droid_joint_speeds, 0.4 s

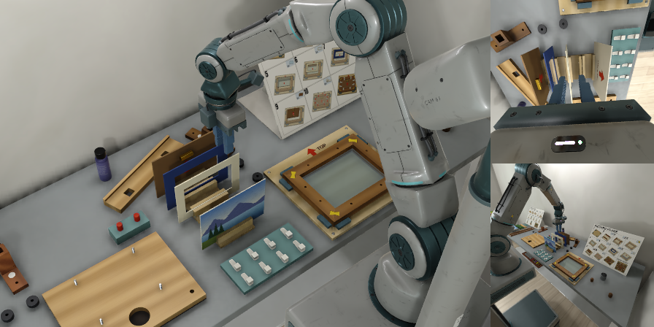R joints 9 33 26 101 -17 52 -67, 553 89 196, -5 0 -100, -100 -2 5, 23. Torso joints 515. Base. Camera -302 643 1224, 55 -40 -73, -58 -81 0

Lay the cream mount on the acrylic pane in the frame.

[-0.09, -0.01, 0.00, -0.02, -0.03, -0.04, 0.10, 0.79, 0.000, 0.000, 0.000, 0.000]
